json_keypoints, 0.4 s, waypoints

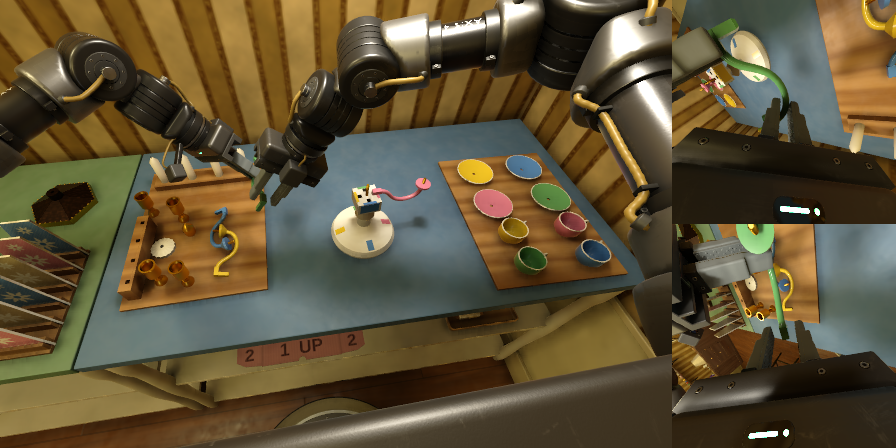R 518 55 957, -1 59 -81, 1 -81 -59, 30. L 607 83 933, 0 -59 -81, 60 64 -47, 12. Base. Camera 123 -12 1380, 59 -9 -80, -16 -99 0
{"right": {"points": [518.7, -15.9, 1053.7, 517.4, 74.9, 971.4, 517.8, 34.3, 941.9]}, "left": {"points": [606.9, 154.2, 1029.8, 617.0, 93.9, 925.4, 597.6, 73.1, 940.4]}, "base": [0.0, 0.0, 0.000]}

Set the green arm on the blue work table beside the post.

{"right": {"points": [520.0, -15.4, 1053.0, 518.2, 63.2, 961.8, 518.5, 47.0, 950.0]}, "left": {"points": [607.0, 154.2, 1029.9, 613.3, 89.9, 928.3, 601.3, 77.0, 937.7]}}
